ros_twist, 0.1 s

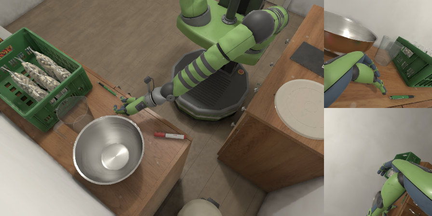R 443 -302 1241, 71 71 -3, 70 -71 -4, 118, tips 15 -28 141, 23 110 144, 6 110 144. L 777 -120 845, 6 -83 -55, -100 -7 0, 19, tips 16 -15 147, 15 -65 144, 6 -35 80. Camera 1039 326 1696, -37 -29 -88, -60 80 -1

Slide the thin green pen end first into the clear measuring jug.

right_twist: {linear: {x: 0.000, y: 0.000, z: 0.000}, angular: {x: 0.00, y: 0.00, z: 0.00}}
right_gripper: {position: 0.118}
right_thumb: {thumb_x: 0.000, thumb_y: 0.000, thumb_z: 0.000}
right_index: {index_x: 0.000, index_y: 0.000, index_z: 0.000}
right_middle: {middle_x: 0.000, middle_y: 0.000, middle_z: 0.000}
left_twist: {linear: {x: -0.063, y: -0.127, z: 0.006}, angular: {x: 0.00, y: 0.00, z: -0.02}}
left_gripper: {position: 0.018}
left_thumb: {thumb_x: 0.000, thumb_y: 0.000, thumb_z: 0.000}
left_index: {index_x: 0.000, index_y: 0.000, index_z: 0.000}
left_middle: {middle_x: 0.000, middle_y: 0.000, middle_z: 0.000}
